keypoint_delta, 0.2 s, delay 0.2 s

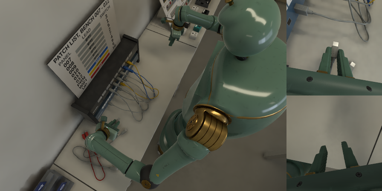R 158 843 748, -17 98 1, 5 0 100, 33. L -170 938 254, 32 71 62, 89 1 -46, 14. Base. Camera 998, -2 91 41, 100 2 0

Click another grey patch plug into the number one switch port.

R500500500 L523488502439500529459500504 B500500500
